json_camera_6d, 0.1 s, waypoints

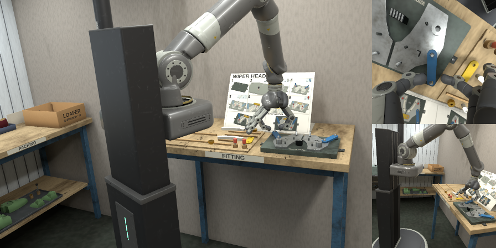R 390 24 1494, 7 96 27, -100 5 7, 30, tips 0 -28 158, 30 116 164, 0 26 160, -30 115 165. Base. Camera 523, -9 -96 -27
{"arm": {"position": [0.390, 0.024, 1.494], "rotation": [-0.055, 0.277, -0.959, -0.996, 0.051, 0.071], "gripper": 0.030, "thumb": [0.000, -0.028, 0.158], "index": [0.030, 0.116, 0.164], "middle": [0.000, 0.026, 0.160], "ring": [-0.030, 0.115, 0.165]}, "base": [0.000, 0.000, 0.000]}

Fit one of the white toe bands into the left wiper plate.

{"arm": {"position": [0.316, -0.010, 1.604], "rotation": [-0.289, 0.288, -0.913, -0.955, -0.029, 0.294], "gripper": 0.031, "thumb": [0.000, -0.027, 0.158], "index": [0.030, 0.124, 0.157], "middle": [0.000, 0.026, 0.160], "ring": [-0.030, 0.126, 0.157]}, "base": [0.000, 0.000, 0.001]}
